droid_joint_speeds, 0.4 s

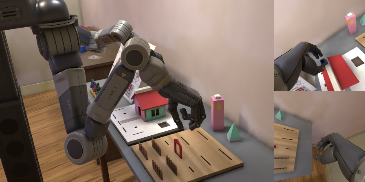R joints 83 31 -33 121 32 -107 -3, 344 -457 220, 0 0 -100, 91 -42 0, 14, tips 15 32 124, 24 61 125, 6 62 125, -10 41 66, -22 39 60. L joints 25 60 -82 109 26 -95 71, 468 38 176, 2 -1 -100, -100 0 -2, 28, tips 15 -25 124, 24 -68 125, 6 -68 125, -10 -40 65, -22 -39 58. Torso joints 616. Base. Camera -2 -1113 635, 29 88 -39, 93 -35 -9

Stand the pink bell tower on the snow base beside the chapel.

[-0.56, 0.01, -0.30, -0.04, -0.41, 0.12, 0.55, 0.74, 0.000, -0.023, 0.000, 0.000, 0.022, 0.000, 0.000, 0.021, 0.000, 0.000, 0.000, 0.000, 0.000, 0.000, 0.000, 0.53, 0.04, 0.07, 0.44, 0.18, -0.22, -0.11, 0.71, 0.000, 0.000, 0.000, 0.000, 0.000, 0.000, 0.000, 0.000, 0.000, 0.000, 0.000, 0.003, 0.000, 0.000, 0.000, 0.000, 0.000, 0.000, 0.000]
